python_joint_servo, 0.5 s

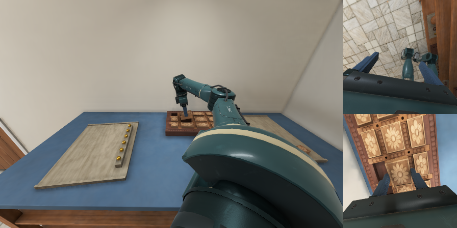R joints 87 76 -84 50 -103 98 121, 369 -697 95, -19 -11 -98, -53 85 0, 56. L joints 90 77 -74 137 101 -100 61, 300 280 148, 1 1 -100, 0 -100 -1, 110. Torso joints 299. Base. Head -57 30. Camera 78 -76 472, 47 -73 -50, -84 -54 0
right.servo_j([1.515, 1.320, -1.468, 0.871, -1.800, 1.717, 2.111])
right.gripper.move(0.056)
left.servo_j([1.563, 1.344, -1.298, 2.393, 1.755, -1.753, 1.065])
left.gripper.move(0.110)
torso.move(0.299)
base.move(0.000, 0.000, 0.000)
head.move(-0.999, 0.522)

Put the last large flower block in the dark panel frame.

right.servo_j([1.500, 1.321, -1.470, 0.871, -1.791, 1.701, 2.113])
right.gripper.move(0.047)
head.move(-0.996, 0.520)
